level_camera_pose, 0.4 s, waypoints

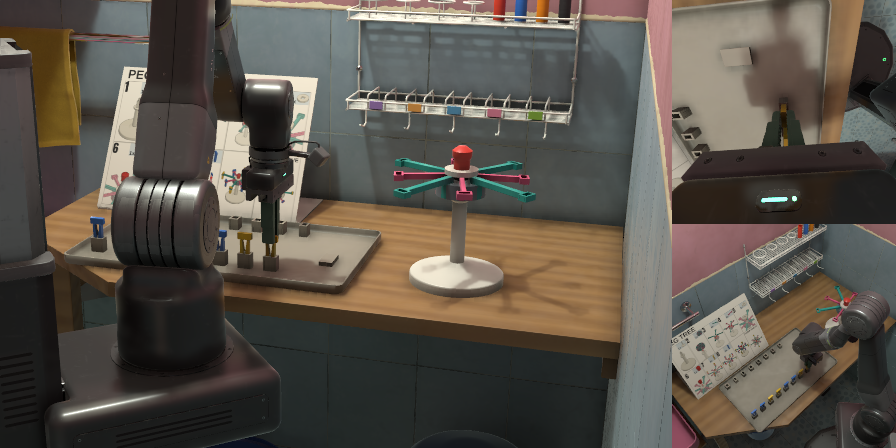R -104 542 1591, -1 100 0, -26 0 -96, 8. Base. Camera 609, 0 31 95, 100 -1 0
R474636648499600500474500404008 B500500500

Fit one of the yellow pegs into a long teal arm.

R474635648499600500474500404000
